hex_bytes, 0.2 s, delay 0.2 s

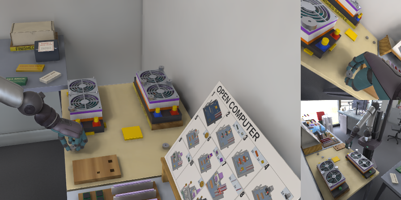R -251 817 957, 0 100 -1, 96 0 27, 17, tips 15 30 124, 24 63 125, 6 62 125, -10 43 56, -22 41 51. Base. Camera 848, 1 54 84, 100 -2 0

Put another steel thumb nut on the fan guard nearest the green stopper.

9288286638047FD67FFB0800800800800800800800800800800800800800800800800800800
